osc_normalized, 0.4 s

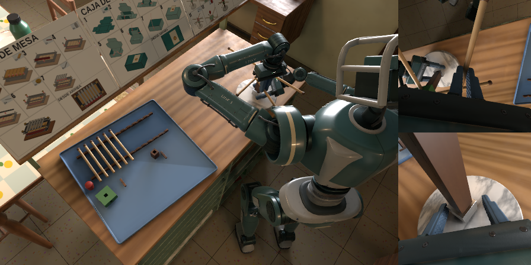R 497 119 860, 3 85 -52, 100 -4 0, 67. L 340 170 1067, -2 -1 -100, -26 97 0, 9. Base. Camera -382 544 1916, 53 -10 -84, -11 -99 4

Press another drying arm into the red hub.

[0.000, 0.000, 0.000, 0.000, 0.000, 0.000, -0.21, 0.186, -0.251, 0.028, 0.003, -0.030, -0.410, 1.00, 0.000, 0.000, 0.000]
